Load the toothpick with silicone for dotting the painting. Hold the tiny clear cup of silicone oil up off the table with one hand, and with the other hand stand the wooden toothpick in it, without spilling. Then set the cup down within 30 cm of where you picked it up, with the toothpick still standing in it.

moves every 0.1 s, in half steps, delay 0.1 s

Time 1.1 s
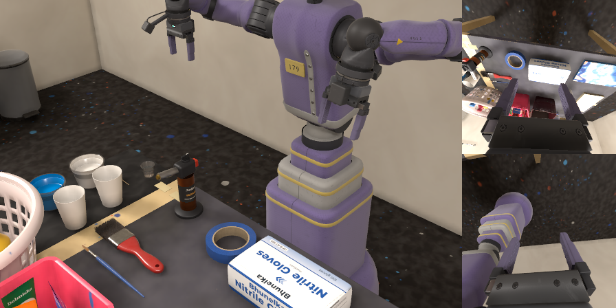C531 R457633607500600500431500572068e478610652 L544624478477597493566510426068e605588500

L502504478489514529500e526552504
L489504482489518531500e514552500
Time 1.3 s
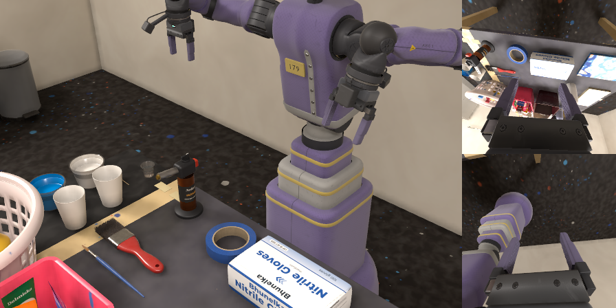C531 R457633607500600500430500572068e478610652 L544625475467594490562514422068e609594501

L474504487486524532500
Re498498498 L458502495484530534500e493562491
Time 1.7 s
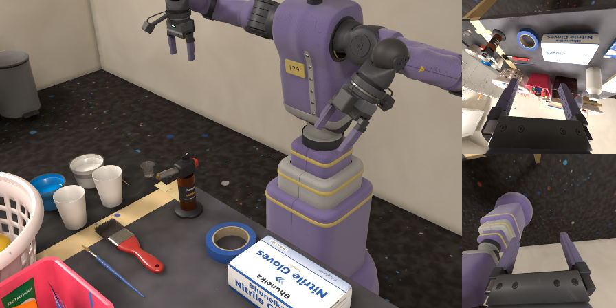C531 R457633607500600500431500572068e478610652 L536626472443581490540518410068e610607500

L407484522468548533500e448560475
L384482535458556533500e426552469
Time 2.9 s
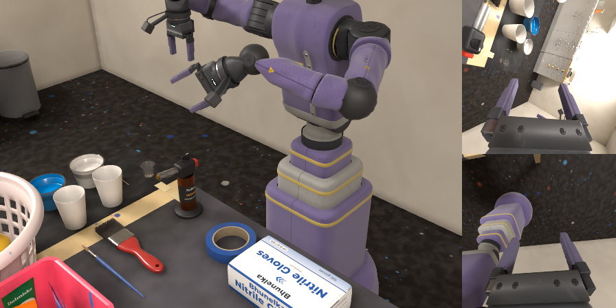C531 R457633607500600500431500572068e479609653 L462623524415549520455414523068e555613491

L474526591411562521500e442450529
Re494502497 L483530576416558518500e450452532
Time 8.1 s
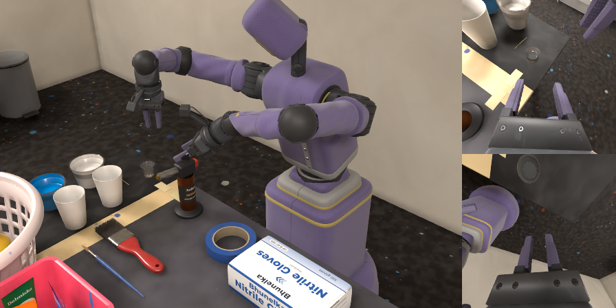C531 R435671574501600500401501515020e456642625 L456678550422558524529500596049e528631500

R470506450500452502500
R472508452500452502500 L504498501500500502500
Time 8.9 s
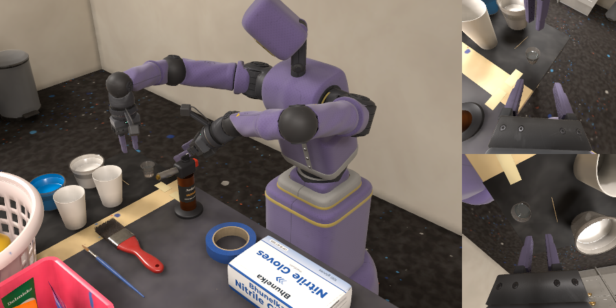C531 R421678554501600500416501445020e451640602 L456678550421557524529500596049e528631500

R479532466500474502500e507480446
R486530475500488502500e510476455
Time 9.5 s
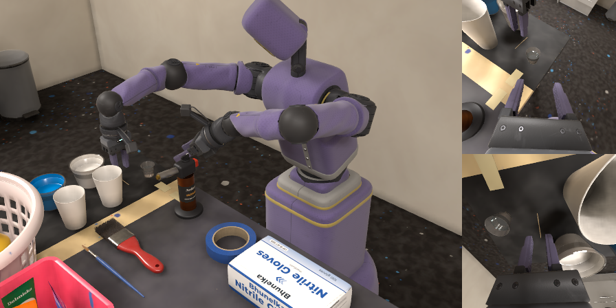C531 R416686546500600500426500433020e452638591 L456678550421557524529500596049e528631500

hold
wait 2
R508498503 L504498501
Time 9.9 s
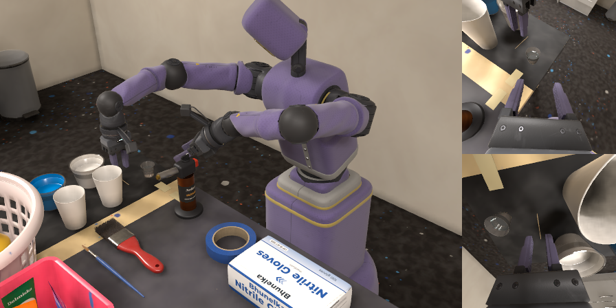C531 R416686546500600500426500433020e452638591 L456678550421557524529500596049e528631500

R510496504 L506498501
hold
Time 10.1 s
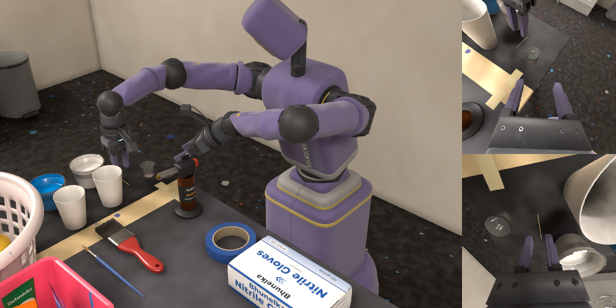C531 R417685546500600500426500433020e452638591 L456678550421557524529500596049e528631500

hold
R506500499
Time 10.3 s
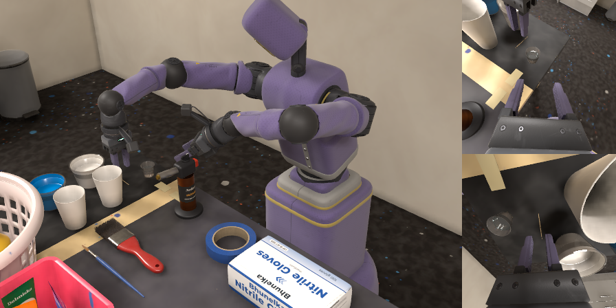C531 R417685546500600500426500433020e452637592 L456678550421557524529500596049e528631500

R509510493
R514518488
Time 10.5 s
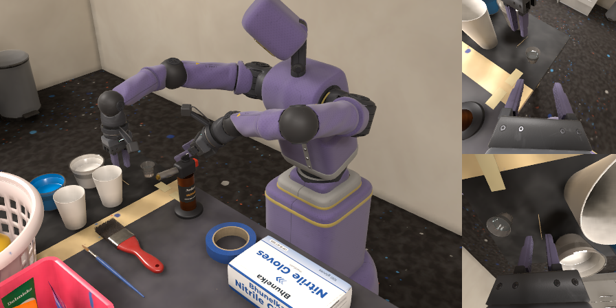C531 R417686546500600500426500433020e452638591 L456678550421557524529500596049e528631500

R515526486
R514532490
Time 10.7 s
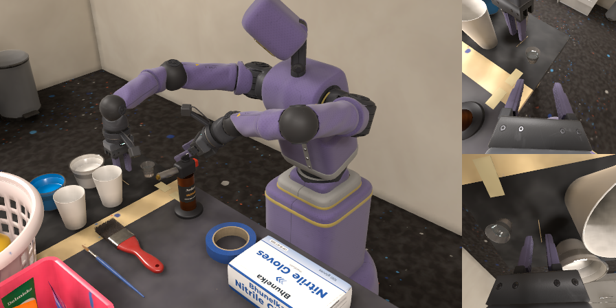C531 R418688544500600500426500433020e452638591 L456678550421557524529500596049e528631500

R511530496
R506522499
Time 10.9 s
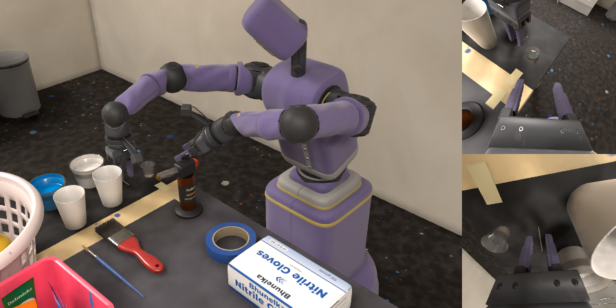C531 R419692543500600500426500433020e452640590 L456678550421557524529500596049e528631500

R504514501
R504508501
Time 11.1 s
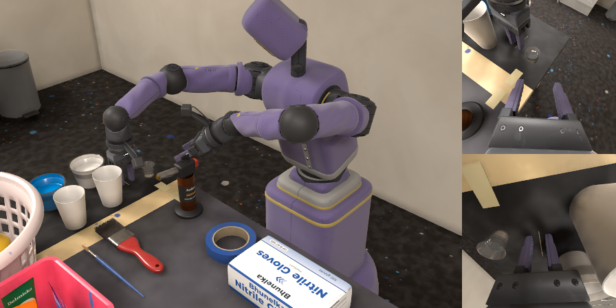C531 R419695543500600500426500433020e452641590 L456678550421557524529500596049e528631500

hold
hold
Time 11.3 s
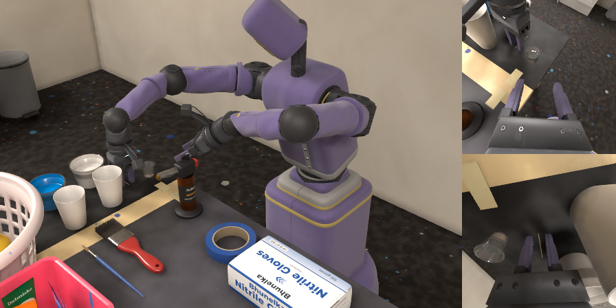C531 R419696543500600500426500433020e452642590 L456678550421557524529500596049e528631500

hold
R504502501
R504504501
hold
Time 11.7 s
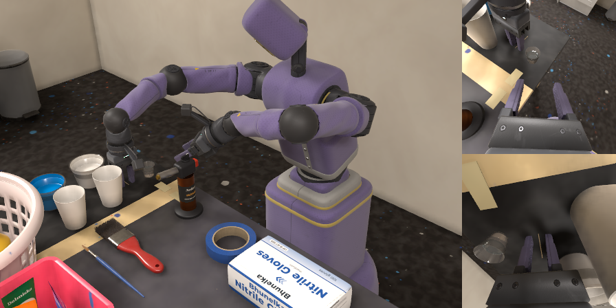C531 R419696543500600500426500433020e452642590 L456678550421557524529500596049e528631500

hold
R504502503
R504500503
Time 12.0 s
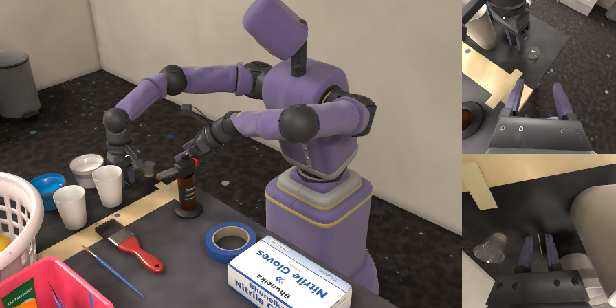C531 R419696543500600500426500433020e452642589 L456678550421557524529500596049e528631500

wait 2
R504500501500500502480
hold
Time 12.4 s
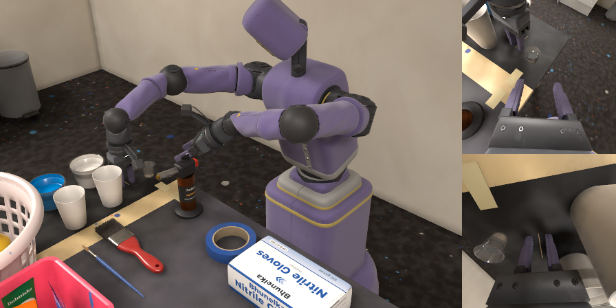C531 R419696543500600500426500433020e452642590 L456678550421557524529500596049e528631500

R504500501500500500500
hold
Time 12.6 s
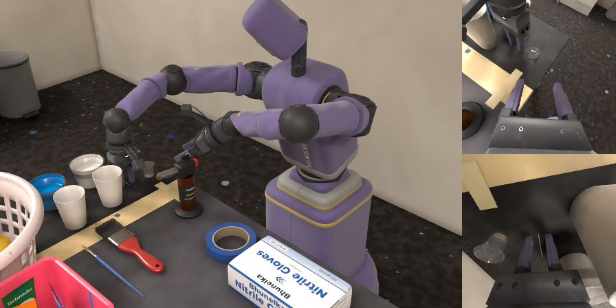C531 R419696543499600500426499433020e452642590 L456678550421557524529500596049e528631500

hold
hold
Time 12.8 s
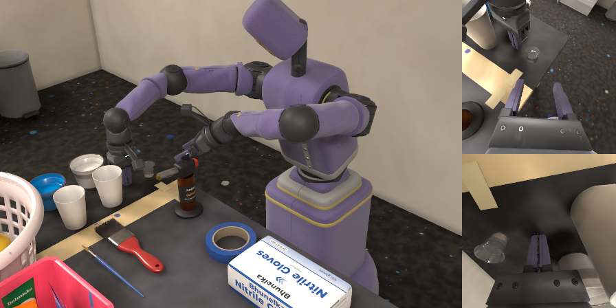C531 R419696543500600500426500433001e452642589 L456678550421557524529500596049e528631500

R504490503
R504472503
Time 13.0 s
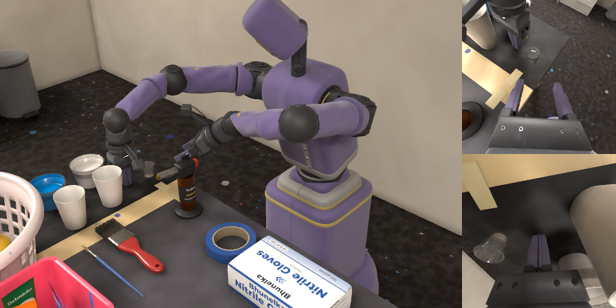C531 R419695543500600500426500433001e452642589 L456678550422557524529500596049e528631500

R503448505
R503426509498502500500
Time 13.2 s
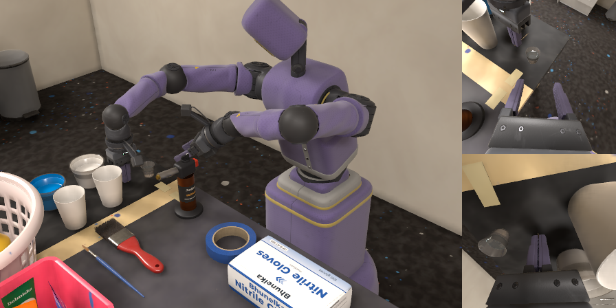C531 R419692543500600500426500433001e452640590 L456678550421557524529500596049e528631500

R502416511491508494500
R502418513478516488500
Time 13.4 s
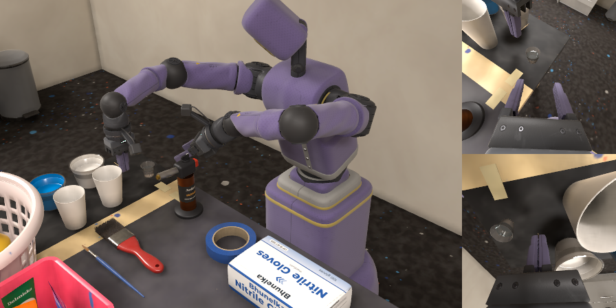C531 R419683544500600498425499434001e453637591 L456678550421557524529500596049e528631500

R502426514469522482500
R501438516465524480500
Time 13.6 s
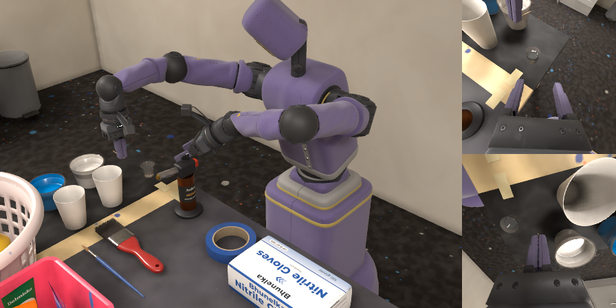C531 R419674545505599488421497439001e453634593 L456678550421557524529500596049e528631500

R502446514463524479500
R502452514463526479500
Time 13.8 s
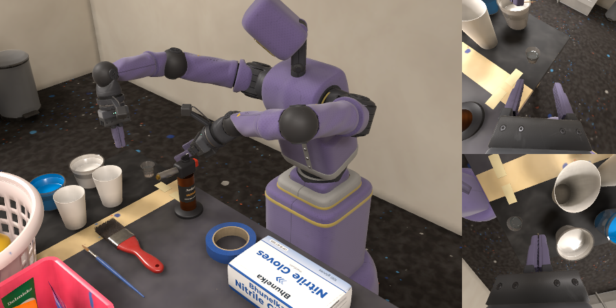C531 R418668547511596473415495447001e453633598 L456678550421557524529500596049e528631500

R504458515463526479500 L496500499
R504462515463526479500 L487504496
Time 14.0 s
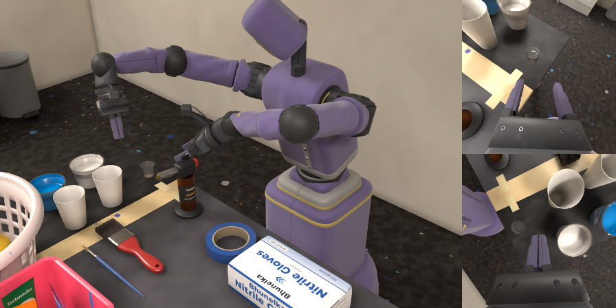C531 R418663549515590459410495457001e453633603 L456678550421557524529500596049e528631500

R502466513463524479500 L473510493
R502468513463524477500 L462514495
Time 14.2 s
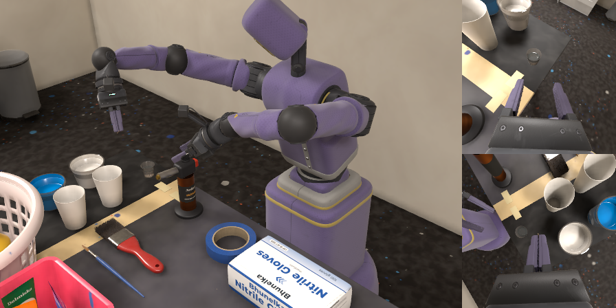C531 R418659550517582445406497467001e453634609 L454679550422557524529500596049e528631500

R502470514463526477500 L460516497
R503472517463526479500 L464518500
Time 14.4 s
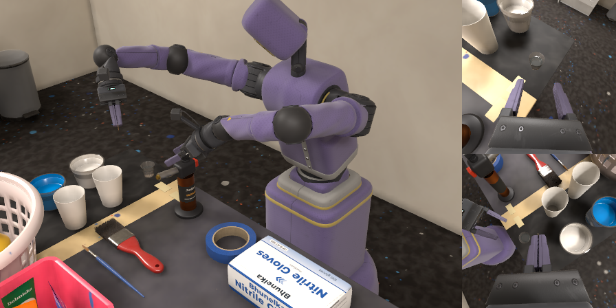C531 R418656551518571432403501476001e454636614 L449681549422557524529500596049e525632502

R505476517463524479500 L469516503
R505478517463524479500 L477512504
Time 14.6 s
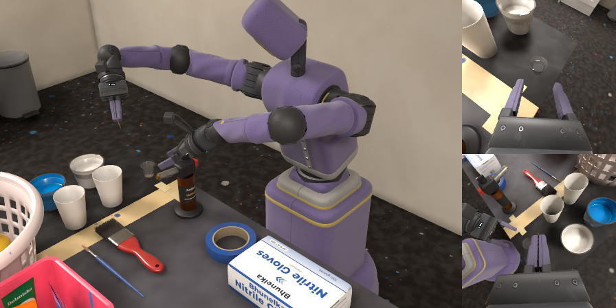C531 R418653553516560421401506485001e455639620 L444683549422557524529500596049e523634504

R505482517465524480500 L483510503
R507486515469520482500 L489508502
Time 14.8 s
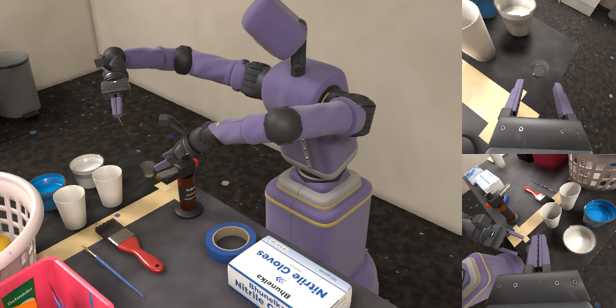C531 R418651555512547412401513493001e457642626 L442685550422557524529500596049e521635506

R508492514476516488500 L496504501
R508496510483510491500
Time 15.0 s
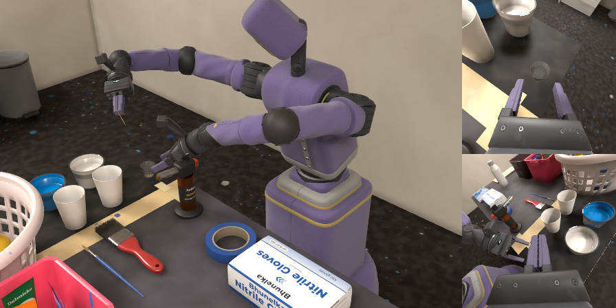C531 R418650557508536407402518499001e460644632 L440686550422557524529500596049e520636507

R509498506491506494500 L502500500
hold
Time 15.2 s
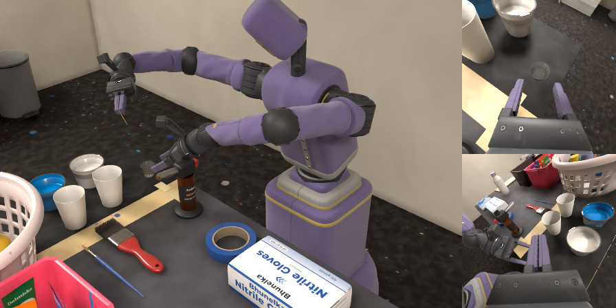C531 R419650558505531405402521501001e461646635 L440686550422557524529500596049e519636508

hold
hold
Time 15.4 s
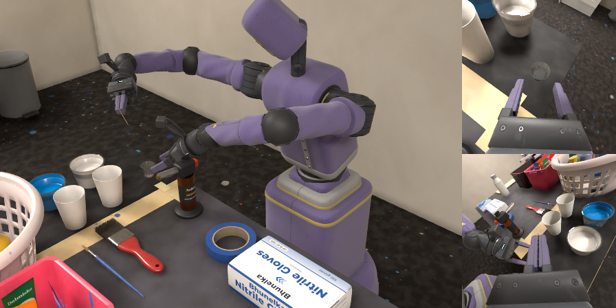C531 R419650558505530405402522502001e462646636 L440686550422557524529500596049e519636508

hold
hold
R502498498
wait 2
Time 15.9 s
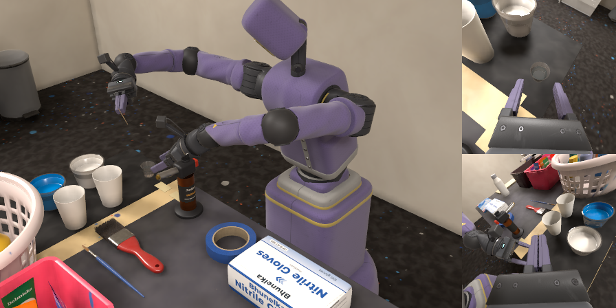C531 R419650558505530405402522502001e462646635 L440686550421557524529500596049e519636508

hold
L493506503
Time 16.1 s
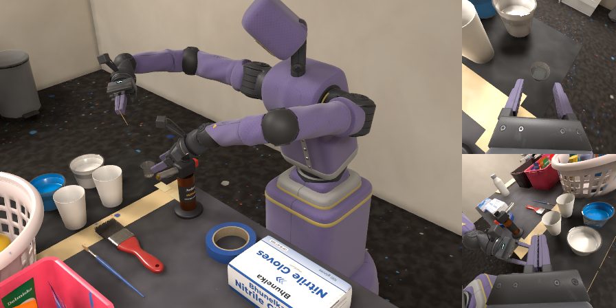C531 R419650558505530405402522502001e462646635 L440686550421557524529500596049e519636508

L483514507
L476520510
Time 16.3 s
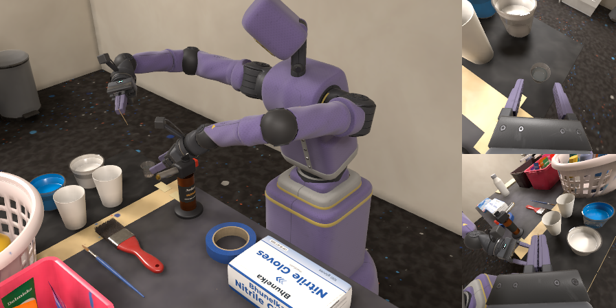C531 R419650558505530405402522502001e462646635 L438687550422557524529500596049e519637508

L474520512
L476518510
